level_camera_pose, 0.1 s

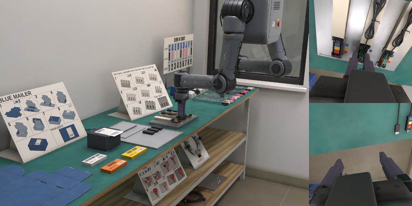R 447 564 2450, 0 100 0, 49 0 87, 94. L 159 619 2189, 0 100 0, 43 0 90, 18. Base. Camera 1476, 0 25 97, 100 -1 0
R612641863500600500549500587094 L540655797500600500543500590018 B500500500

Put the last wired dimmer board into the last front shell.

R612641862 L535653792500600500517500598023
